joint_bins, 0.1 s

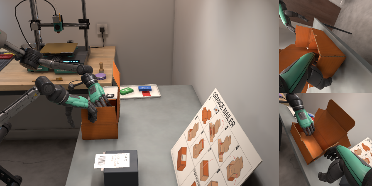R joints 23 29 -18 111 39 -75 -1, 511 -147 970, 9 5 -99, 86 50 10, 56, tips 15 12 124, 21 83 126, 4 83 125, -12 83 122, -28 85 109. L joints 41 31 -45 81 68 -48 -78, 587 97 880, 56 0 -83, 0 100 1, 44, tips 15 -18 124, 21 -77 125, 5 -76 125, -12 -77 121, -28 -79 109. Torso joints 330. Base. Camera 691 -1222 1571, 4 91 -41, 100 -4 -1

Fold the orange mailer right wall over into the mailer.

128 128 128 128 128 128 128 149 128 128 128 128 128 128 128 128 128 128 128 128 128 128 128 128 127 128 126 129 129 126 115 128 128 128 128 128 128 128 128 128 128 128 128 128 128 128 128 128 128 128
